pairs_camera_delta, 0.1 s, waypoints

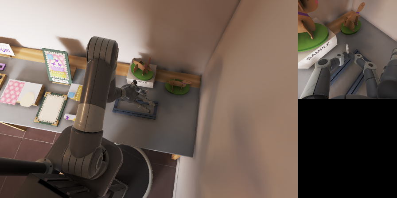R -38 -40 1280, 65 -3 76, 50 77 -40, 0, tips 0 -10 175, 30 127 155, 0 10 177, -30 125 157. Base. Camera 1308, 0 -37 -93

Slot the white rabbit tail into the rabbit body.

position x=+68 y=-30 z=+10 rotation rx=+0.1 ry=-6.4 rz=-15.5 thumb thumb_x=+0 thumb_y=+18 thumb_z=-10 middle middle_x=+0 middle_y=-27 middle_z=-15 ring ring_x=+0 ring_y=+0 ring_z=+0 | base forward=+0 left=+0 turn_left=+0.0
